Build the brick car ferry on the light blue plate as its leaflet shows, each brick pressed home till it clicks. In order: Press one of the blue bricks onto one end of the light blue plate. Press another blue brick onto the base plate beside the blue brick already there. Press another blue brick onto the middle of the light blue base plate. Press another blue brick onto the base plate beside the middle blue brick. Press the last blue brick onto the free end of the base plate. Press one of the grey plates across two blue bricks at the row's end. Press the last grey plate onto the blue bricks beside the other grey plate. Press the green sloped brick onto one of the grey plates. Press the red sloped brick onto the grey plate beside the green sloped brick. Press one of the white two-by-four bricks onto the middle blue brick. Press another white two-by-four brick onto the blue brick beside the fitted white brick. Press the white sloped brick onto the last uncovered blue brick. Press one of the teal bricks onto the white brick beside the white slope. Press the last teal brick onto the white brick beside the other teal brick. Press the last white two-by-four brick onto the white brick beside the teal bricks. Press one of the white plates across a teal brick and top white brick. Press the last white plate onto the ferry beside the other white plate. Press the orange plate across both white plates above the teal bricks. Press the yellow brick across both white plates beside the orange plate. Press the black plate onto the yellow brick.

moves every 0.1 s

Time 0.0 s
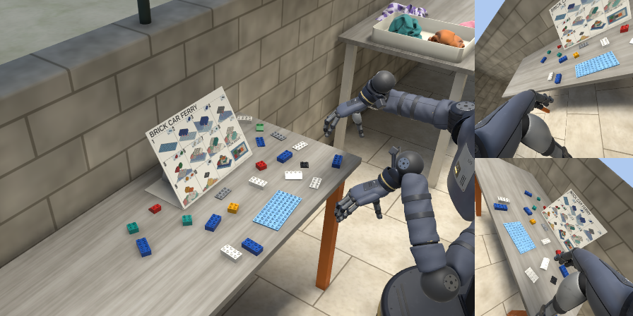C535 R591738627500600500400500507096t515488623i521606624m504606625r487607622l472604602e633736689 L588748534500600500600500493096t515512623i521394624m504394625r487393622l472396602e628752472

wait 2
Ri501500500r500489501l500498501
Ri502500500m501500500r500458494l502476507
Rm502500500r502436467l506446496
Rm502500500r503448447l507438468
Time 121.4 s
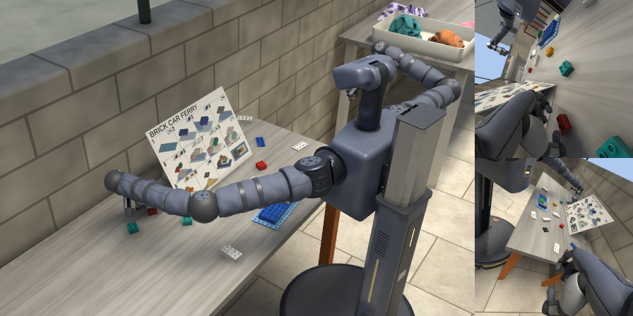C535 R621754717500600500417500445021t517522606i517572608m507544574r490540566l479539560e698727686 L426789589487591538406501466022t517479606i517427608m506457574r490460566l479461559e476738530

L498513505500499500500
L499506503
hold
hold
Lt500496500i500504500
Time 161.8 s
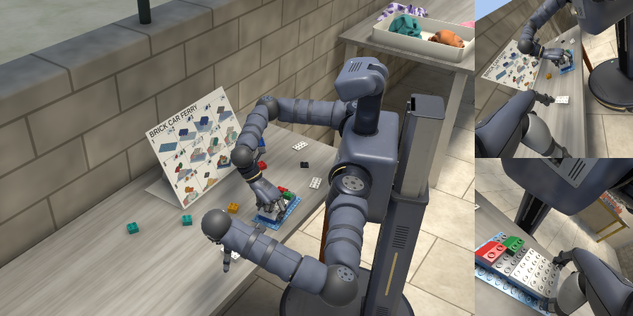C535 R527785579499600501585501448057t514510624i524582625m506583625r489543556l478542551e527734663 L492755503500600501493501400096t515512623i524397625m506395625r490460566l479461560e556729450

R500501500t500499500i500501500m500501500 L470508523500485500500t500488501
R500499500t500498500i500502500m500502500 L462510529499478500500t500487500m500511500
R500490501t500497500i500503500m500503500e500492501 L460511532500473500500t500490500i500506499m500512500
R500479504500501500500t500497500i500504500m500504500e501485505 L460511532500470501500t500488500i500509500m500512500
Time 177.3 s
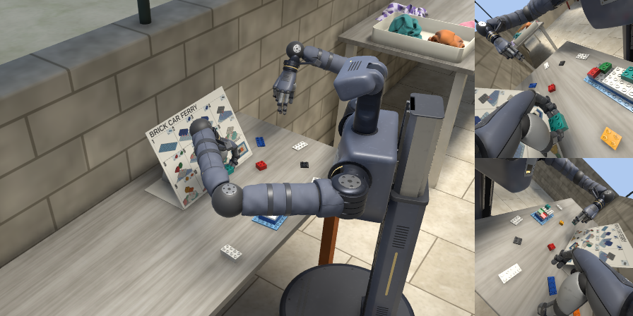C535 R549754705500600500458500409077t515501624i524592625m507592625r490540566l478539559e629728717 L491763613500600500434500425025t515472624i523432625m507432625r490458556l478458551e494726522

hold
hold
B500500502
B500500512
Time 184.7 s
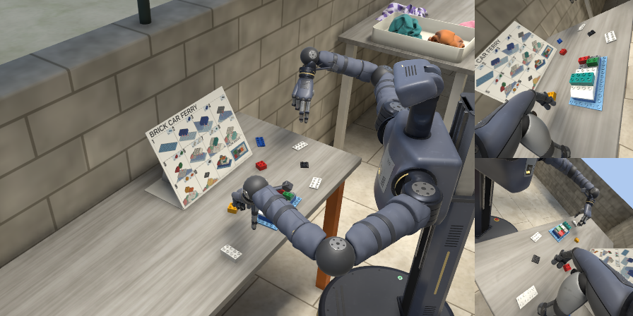C535 R566754689500600500474500403077t515501624i524592625m507592625r490540566l478539559e643728716 L508773558499600501531501405080t515501624i524405625m506405625r490460565l478460559e559727471

L477505462500466500500e518494479
L477506463500469500500l501501501e515496484
L479506466499475500500e511496489
L482505471499481499500
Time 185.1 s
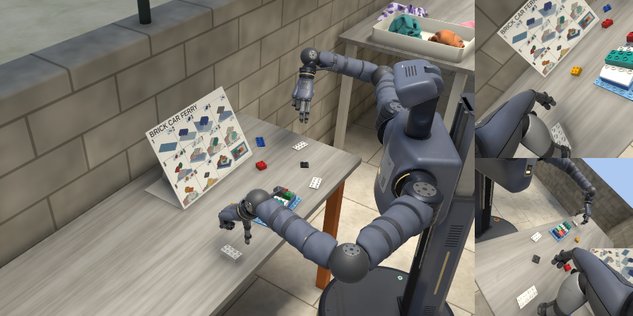C535 R566754689500600500474500403077t515501624i524592625m507592625r490540566l478539559e643728716 L498775542500600500568500427080t515501624i524405625m506405625r490460566l479461560e565725464

L487503479500488500500
L492502486500493500500
L496501493
hold
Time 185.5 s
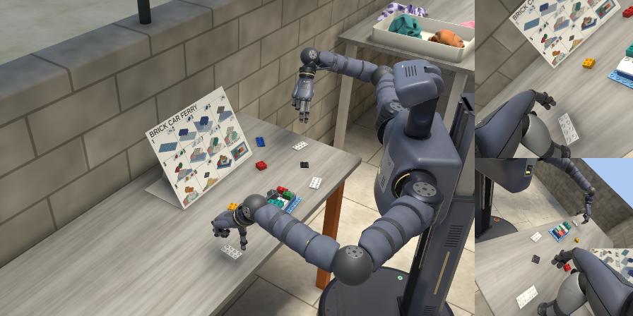C535 R566754689500600500474500403077t515501624i524592625m507592625r490540566l478539559e643728716 L495776537500600500575500433080t515501624i524405625m506405625r490460566l479461560e567726462

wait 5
L500500501
hold
hold
hold
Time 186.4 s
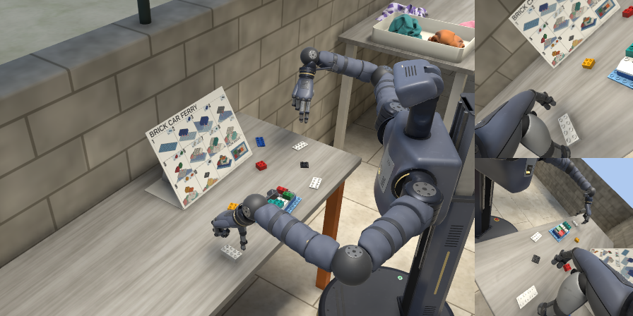C535 R566754689500600500474500403077t515501624i524592625m507592625r490540566l478539559e643728716 L495776538500600500574500433080t515501624i524405625m506405625r490460566l479461560e567726462

L500508500
L500517500500499500500
L499524499
L499525499
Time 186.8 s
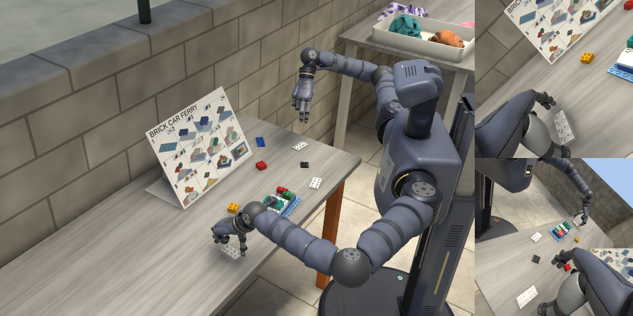C535 R566754689500600500474500403077t515501624i524592625m507592625r490540566l478539559e643728716 L495784537500600500575500434080t515501624i524405625m506405625r490460566l479461560e566728462

L500520500
L501514500
L501507500
L500502500
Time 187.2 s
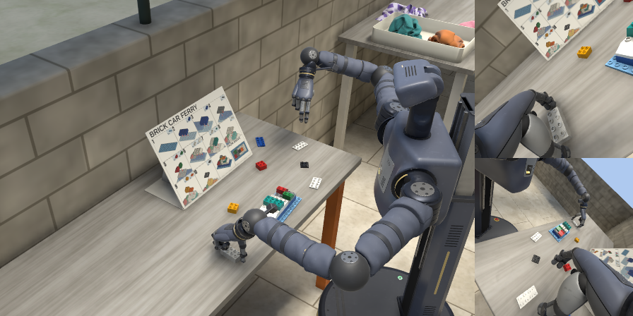C535 R566754689500600500474500403077t515501624i524592625m507592625r490540566l478539559e643728716 L495789537500600500575500434080t515501624i524405625m506405625r490460566l479461560e566731463

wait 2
Lt500495500i500504500m501504500
L500500500499500500500t500487500i500512500m501512500
Lm500512500
L500499500t500488500i500511500m500512500
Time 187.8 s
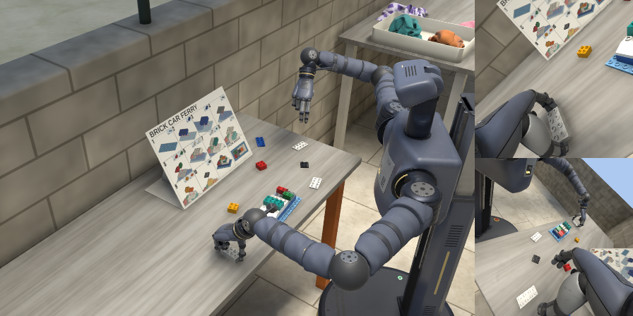C535 R566754689500600500474500403077t515501624i524592625m507592625r490540566l478539559e643728716 L495789537500600499575500434062t515491624i524415625m507415625r490460566l479461560e566731463

L500498500t501494500i500502500m500503500
L500495500t502475497i499510499m500510498r500499498l500499498
L500489500t503458490i498518497m499518495r500500497l500500497e500492499
L502482502t504454487i498522497m499522494l501500497
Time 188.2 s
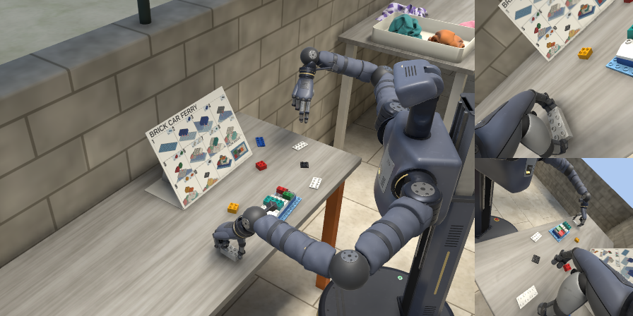C535 R566754689500600500474500403077t515501624i524592625m507592625r490540566l478539559e643728716 L495787537500600499575500434058t515489624i524416625m506416625r490460564l479461558e566729463

L510476514501499500500t504452485i498526496m499525493r500500497l501500497
L519475527500498500500r500500497
L526478538500497500500l500500498
L531483545500496500500r500500497l500500498
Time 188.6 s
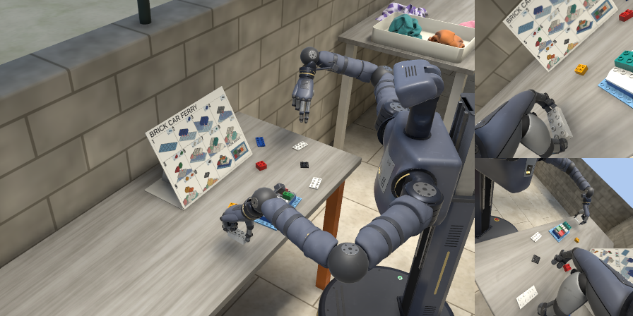C535 R566754689500600500474500403077t515501624i524592625m507592625r490540566l478539559e643728716 L500778546500600500576500435057t515489625i524417625m506417625r491460561l479461555e564725465

L533486548500495500500t503454485l500500498e482489521
L533487548500495500500t503456486i498524496m500523494r499499497l500499498e480487525
L534487548500495500500t503457487i498523496l500499498e478486532
L534487548500495499500t503459488m500522494
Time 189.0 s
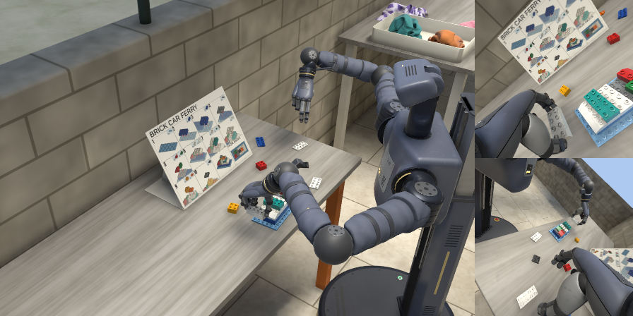C535 R566754689500600500474500403077t515501624i524592625m507592625r490540566l478539559e643728716 L517771569499600500582500442057t515489624i523417625m507416625r490460558l479460553e556719476

L533488548500496499500t503460489i499522497m499521495r500499499l500499499
L531491546500496500500i499521497l500499499
L527498538500497500500
L521504529500498500500t503461490r500499499l500499499e489494533
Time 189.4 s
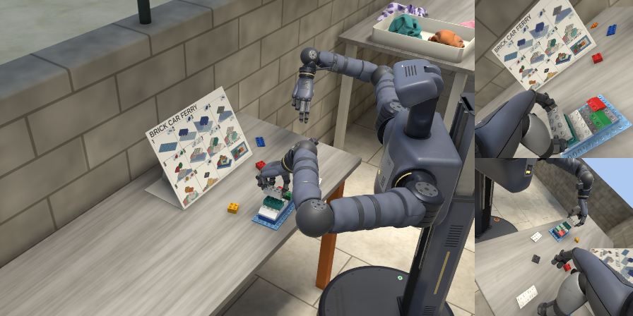C535 R566754689500600500474500403077t515501624i524592625m507592625r490540566l478539559e643728716 L530767587500600499585500447057t514489624i524417625m507417625r490459557l478459551e547716494

L512509517e493501519
L504511506r500499499e497505509
L500508500m499520495r500499499
L500503499
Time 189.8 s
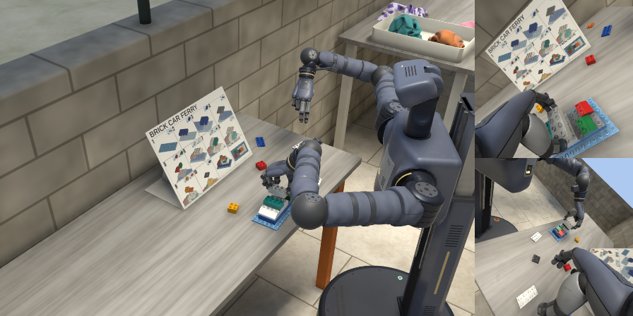C535 R566754689500600500474500403077t515501624i524592625m507592625r490540566l478539559e643728716 L534771593500600499585500448057t514489624i524417625m506417625r490458556l478458551e545716500

hold
hold
L500505500
L501510499
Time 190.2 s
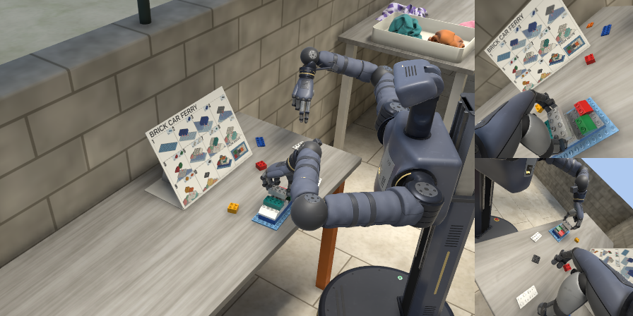C535 R566754689500600500474500403077t515501624i524592625m507592625r490540566l478539559e643728716 L534773593500600499585500448057t514489624i524417625m506417625r490457555l478458551e545717500

L501511499
L500510499500499500500
L500508499
L499505499
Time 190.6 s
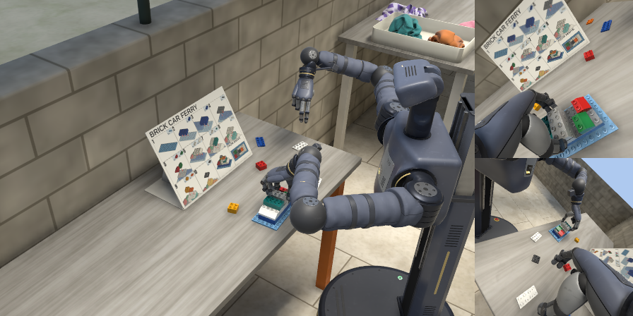C535 R566754689500600500474500403077t515501624i524592625m507592625r490540566l478539559e643728716 L534777593500600499586500448057t514489624i524417625m506417625r490457555l478458551e545720500

L499504499
L500504499
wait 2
L500501499t504460489m500521495
L500500498500501500500
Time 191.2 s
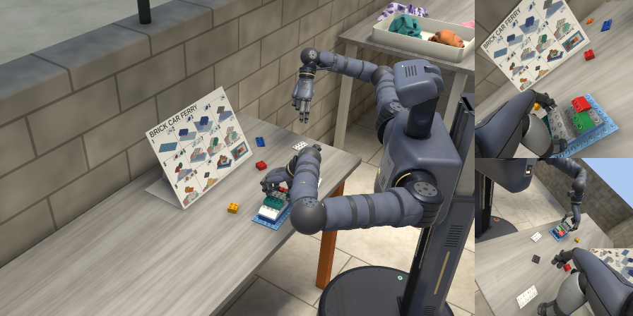C535 R566754689500600500474500403077t515501624i524592625m507592625r490540566l478539559e643728716 L534777593500600499586500448057t514489624i524417625m506416625r490457555l478458551e545720500

L500501498
L500503499
L500506500
L500510500
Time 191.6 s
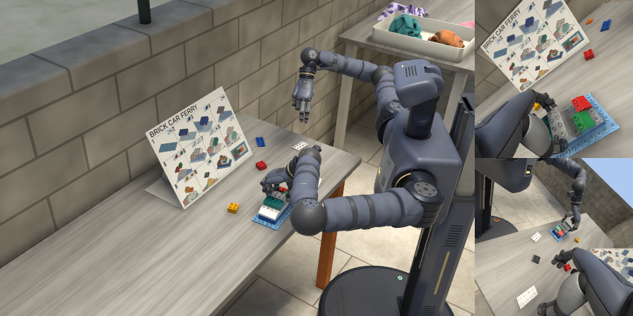C535 R566754689500600500474500403077t515501624i524592625m507592625r490540566l478539559e643728716 L534778592499600500585501448057t515489624i524417625m507417625r490457555l478458551e545721499

L500513500
L500516500
hold
L501513499t504456488i498522497m499521495
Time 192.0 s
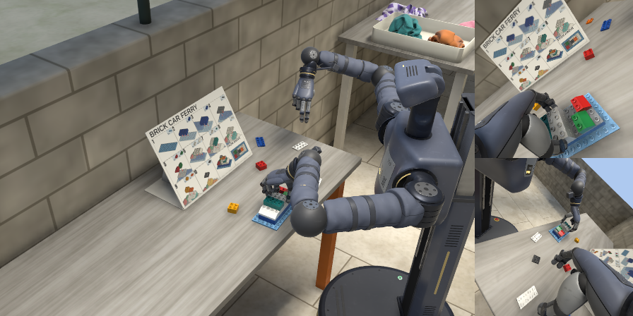C535 R566754689500600500475500403077t515501624i524592625m507592625r490540566l478539559e643728716 L534779592499600500585501448057t514489624i524417625m507417625r490457555l478458551e545722499

Lt504455487m499522494
Li498523496
L500513499
Rt500499500i499502500m499494499
Rt500495500i496507500m498474491
Rt500490500i493511499m499460474
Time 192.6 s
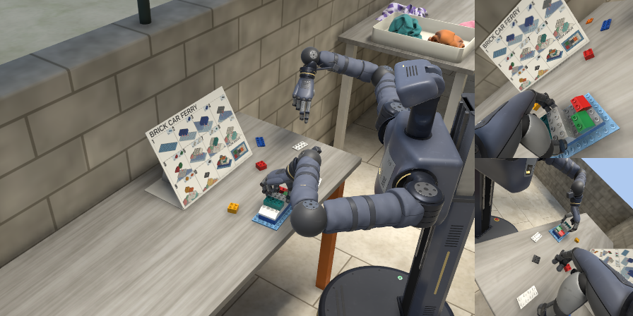C535 R566754689500600500474500403075t515500624i523595625m505584623r490540566l478539559e643728716 L534779593499600500585501448057t514490624i524418625m507418624r490457555l478458551e545722499

Rt500489499i493510498m500460460
Rt500492499i495506499m500476460
Ri498503499m500491477
Ri499501500m501497491
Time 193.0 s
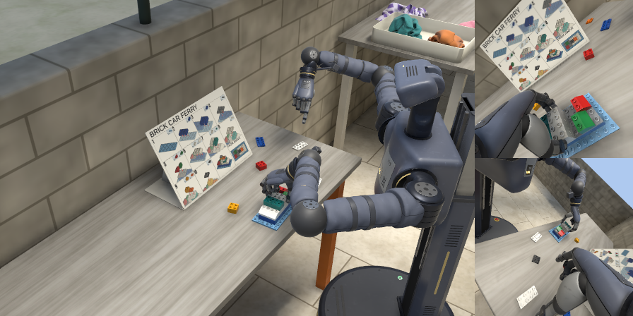C535 R566754689500600500474500403072t515488623i516605624m505544578r490540566l478539559e643728716 L534779593499600500585501448057t514490624i524418625m507418624r490457555l478458551e545722499

Rm501500496
hold
R498502500500499500500t500504501i499491502 L501512499t503465493i499517498m499517497
R498508501500495500500t500511501i499489501 L500507500t501488499i500506500m500506499
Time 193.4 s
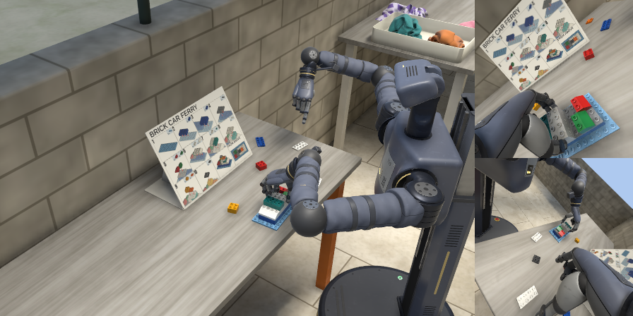C535 R566754689500600500476500403068t515490624i515601625m506544574r490540566l478539559e643728716 L534779593499600500585501448057t514490624i524417625m506417625r490457555l478458551e545722499

R497515502500490500500t500511501i500488501 L500502500500500500500t500501500i500499500m500499500
R496521502499481499500t500512499i500488494 L500501500t500502500i500498500m500498500
R497526502499472499500t500510494i500487487 L500499500t500503500i500497500m500497500
R497528502500467500500t500512487i501487483 L500490500t500503500i500496500m500496500e501490500
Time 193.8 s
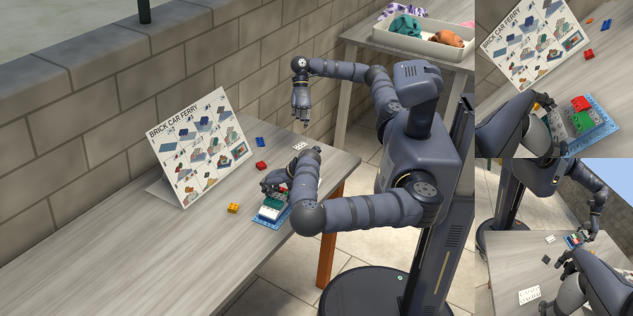C535 R565764690500600499510499400042t515506621i515582617m506544574r490540566l478539559e637728716 L534778593499600500585501448064t514493624i524415625m506414625r490457555l478458551e545722499

R497528502500466500500t500512484i501490488 L501480497t501510499i500490500m500489500r500501504l500502504
R498527502500467500500t501510487i501497494 L503476482500501500500t501507500i500493500m500492500l500501503
R498525502500469500500i500497498 L505477464t501504500i500496500m500497500r500502507l501502506
R497522501500474500500i500497500 L507482450500502500500r500501503
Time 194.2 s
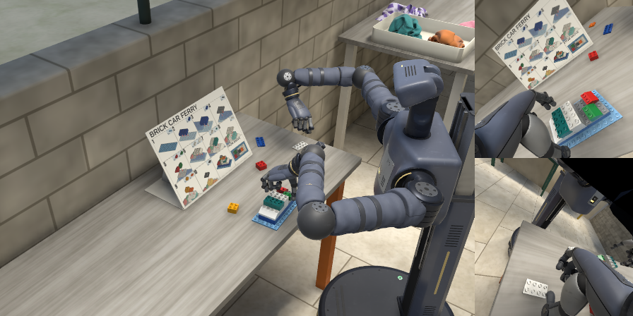C535 R564775691501600499551499414028t516517607i516576607m506544574r490540566l478539559e624728716 L535769585499600500585501447079t515501624i524407625m506406625r490459560l478460554e549716490

R498519500500480500500t500501500i500499500 L508488443500503500500l500500503e534497439
R499515500500487500500t500506499i501495499m500500499r500500499l501500499 L508491441500504499500t500499500r500500502l500500502e543500438
R499511501500492500500t500503500i500499500m500499500r500500501l501500500 L509492441500504499500l500500502e550505441
R500506501t500504499i501495499m500500499r500500499 L509493441500504500500e557509445
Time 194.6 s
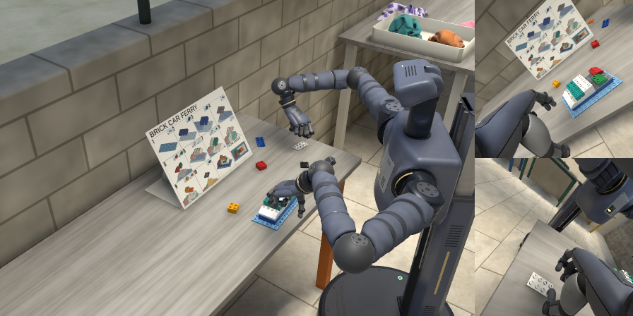C535 R563782691501600498570498428021t516522606i517572607m506543574r490540566l479539559e619729715 L539764556499600501582501442077t515499624i524407625m506408625r490459564l478460558e567717463

Rt500499501i499501501m500500501r500500501l500500501 L508493441499504500500r500500502
Rt500502500i500496499m500500499r500500499l500500499 L508493441499504499500l501500501
R500500500500500500500t500499501i499502501m500500501r500500501l500500501 L508492441500504499500r500500502
Rt500499500i500502500 L508492440500505499500
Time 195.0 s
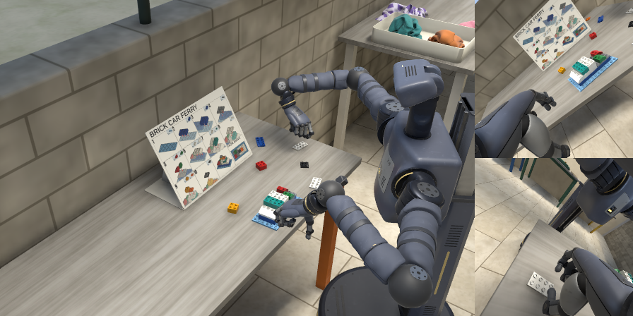C535 R563782691501600498570498428020t516522606i517571607m506543574r490540566l479539559e619729715 L542761529499600501578501437077t515499624i524407625m506408625r490459565l479460559e596723444

Rl500500501 L508493440499505499500
L508493440499504500500
L508493441499504500500
L508493442499504499500e541514500
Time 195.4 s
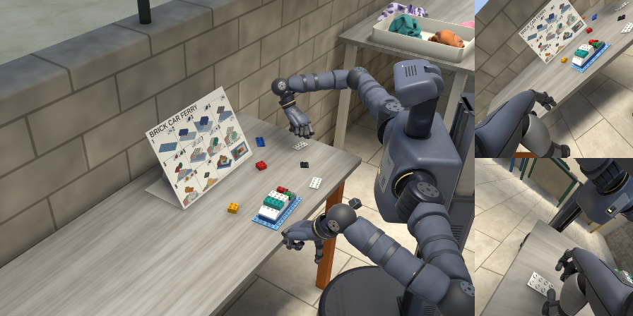C535 R563782691501600498570498428023t516521606i517573607m506544575r490540566l478539560e619729715 L546757502499600500574501432077t515499624i524407625m506408625r490459566l479460560e622729439

L507493444499503499500
L506494451500502500500
L505496460
R500500500 L504497472499501499500
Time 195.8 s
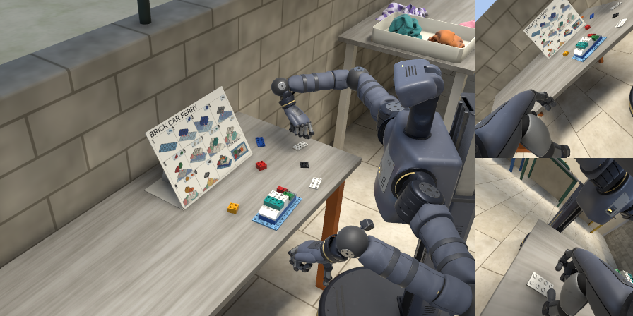C535 R563782691501600499570498428023t516521606i517573607m506544575r490540566l478539560e619729715 L548755482499600501572501430077t515499624i524407625m506408625r490459566l479460560e634733440

L502498483
L500499492499501500500
hold
hold
hold
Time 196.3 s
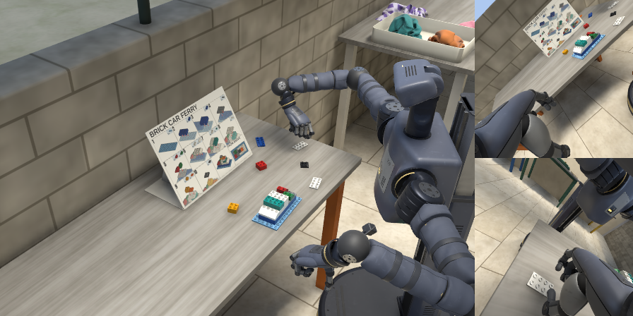C535 R563782691501600499570498428023t516521606i517573607m506544575r490540566l478539560e619729715 L548754479500600500571500430077t515499624i524407625m506408625r490459566l479460560e635734440

hold
R500508500
R500517500
R501523500
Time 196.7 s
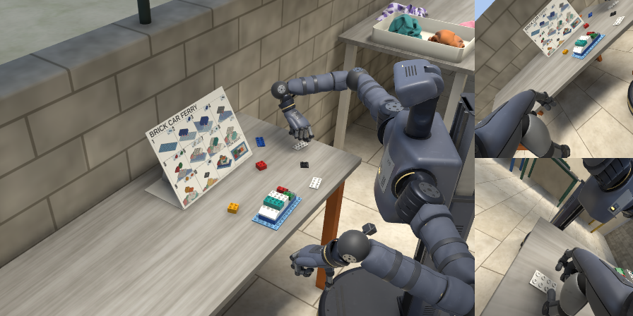C535 R563786691502600499570498428023t516521606i517573607m506544575r490540566l478539560e618730715 L548754479500600500571500430077t515499624i524407625m506408625r490459566l479460560e635734440

R501524500
R500520500
R500513500
R500506500
